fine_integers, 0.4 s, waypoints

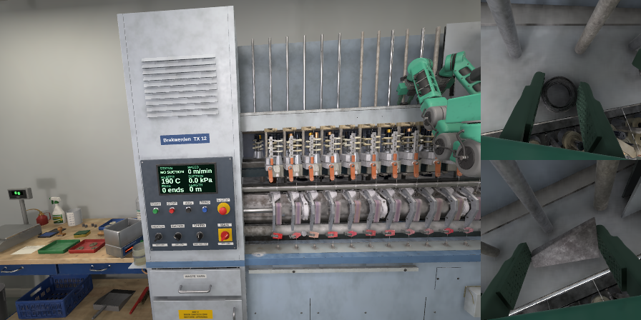R 686 -145 1863, 76 -13 -64, -17 -98 0, 79. L 675 -1 1842, 71 -23 -67, -31 -95 0, 39. Base. Camera -593 934 1683, 99 8 -13, 7 -100 -4
68598,-14535,186304,27682,-2422,12998,7895,67490,-75,184179,27278,-4286,12118,3852,0,0,0

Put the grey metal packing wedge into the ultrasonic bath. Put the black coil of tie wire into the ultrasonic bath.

68598,-14533,186328,27680,-2420,13001,6987,67448,-85,186100,27266,-4285,12123,2944,-8,16,1
